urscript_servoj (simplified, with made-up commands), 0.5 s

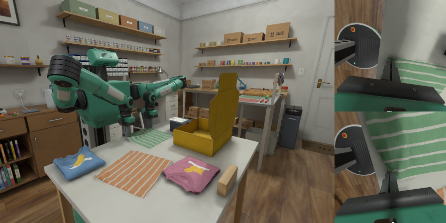R joints 117 17 -114 133 -81 63 18, 341 -35 22, 1 -1 -100, 100 1 1, 2. L joints 108 47 -109 144 93 -77 5, 335 169 22, -1 0 -100, 100 0 -1, 2. Torso joints 473. Base. Camera 1094 -590 401, -60 76 -25, 78 62 0
right: servoj([2.0430, 0.3032, -1.9878, 2.3297, -1.4113, 1.0929, 0.3175])
right: rq_move(251)
left: servoj([1.8781, 0.8235, -1.9000, 2.5182, 1.6163, -1.3401, 0.0861])
left: rq_move(251)
set_torso([0.473])
set_base([0.000, 0.000, 0.0000])

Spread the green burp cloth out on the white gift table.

right: servoj([2.0312, 0.2985, -1.9989, 2.3298, -1.4314, 1.0871, 0.3267])
right: rq_move(253)
left: servoj([1.8715, 0.7822, -1.9116, 2.5031, 1.6208, -1.3643, 0.1080])
left: rq_move(254)
set_base([0.000, 0.000, 0.0003])
